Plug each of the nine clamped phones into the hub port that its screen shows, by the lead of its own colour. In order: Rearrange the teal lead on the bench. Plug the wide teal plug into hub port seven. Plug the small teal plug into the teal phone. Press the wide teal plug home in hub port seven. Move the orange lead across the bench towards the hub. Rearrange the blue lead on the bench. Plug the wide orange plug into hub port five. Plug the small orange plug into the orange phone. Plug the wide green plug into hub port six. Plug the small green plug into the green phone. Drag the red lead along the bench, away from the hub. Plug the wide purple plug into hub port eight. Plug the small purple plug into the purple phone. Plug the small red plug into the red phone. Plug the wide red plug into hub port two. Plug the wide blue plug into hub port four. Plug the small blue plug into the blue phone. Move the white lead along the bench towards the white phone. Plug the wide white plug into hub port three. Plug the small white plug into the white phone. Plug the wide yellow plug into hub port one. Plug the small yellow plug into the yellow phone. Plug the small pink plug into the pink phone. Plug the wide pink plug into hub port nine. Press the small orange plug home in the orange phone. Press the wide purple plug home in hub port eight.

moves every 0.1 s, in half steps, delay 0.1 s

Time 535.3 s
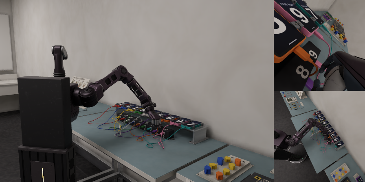C510 R535622622500600500562500421008t514525590i515554591m505536562r492534556l482533550e472531627

R507500507e504510502
R502498502e502504500
Re502502500
hold
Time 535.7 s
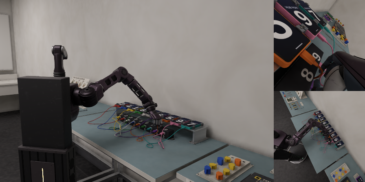C510 R536622624500600500562500421008t514525590i515554591m505536562r492534556l482533550e472533627

hold
Rt500505500i500496500
hold
Ri500495500
Ri500495500
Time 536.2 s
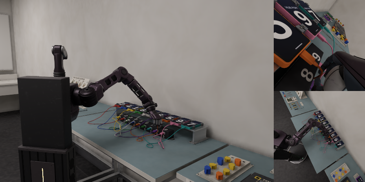C510 R536622624501600500562500421002t514529590i515551591m505536562r492534556l482533550e472533627

Ri500495500
Rt500502500i501495500
Rt500503500i501495500
Rt500504500i501495500
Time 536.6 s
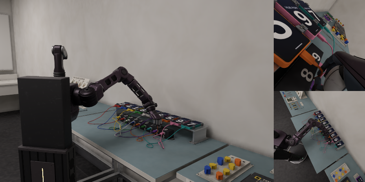C510 R536622624501600500562500421000t515531591i516545592m505536562r492534556l482533550e472533627

Rt500504500i500495499
Rt500504500i501495499
Rt500503498i500497498
Rt501509495i502491494m500500498r500500498l500500498
Rt502515491i503486490m500500497
Rt502516490i504485489r500500497l501500498
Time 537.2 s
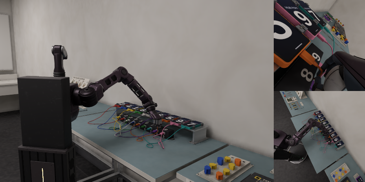C510 R536622624501600500562500421000t515532591i516544592m505536560r492534554l482533548e472533627

Rm500500497l501501498
Rm500500497r500500498
Rr500500498l500500498
Rm500500497r500500498l500500498
Rr500500498
R500498496m500500497r500500498l500500498
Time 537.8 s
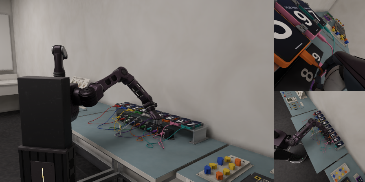C510 R536622624501600500562500421000t515532591i516544592m506537556r492534551l482534545e472533627

R503496494r500500498
R505496491m500501498r500501498l500501498
R507494491
R505494491m500501499r500501499
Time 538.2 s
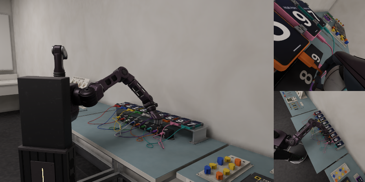C510 R537622622500600500562500421000t515532591i516543592m506537553r492534548l482535543e473532627

R505492491r500501499
R505494489
R505496489r500501499
R505496491
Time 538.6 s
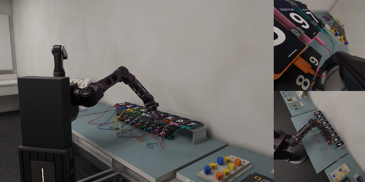C510 R539621621501600500562500421000t515532591i516543592m506538553r492535547l482535543e474532626

R505496491r499501499
R505496489
R507496489
R507496489
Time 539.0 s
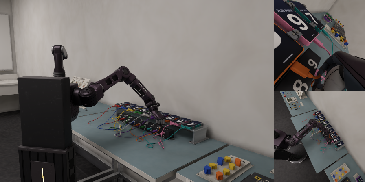C510 R541620619501600500562499421000t515532591i516543592m506538553r491536547l482535543e475531625

R505496489
R503496490
hold
hold
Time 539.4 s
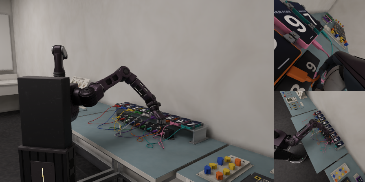C510 R542620618501600500562499421000t515532591i516543592m506538553r491536547l482535543e476531624

hold
R492498501t502514492i503487491m500500501r500500501
R487498504t500506496i501496496m500500502r500499503l500500502
R489498505t499496499i499507499m500500505r501498507l501498504
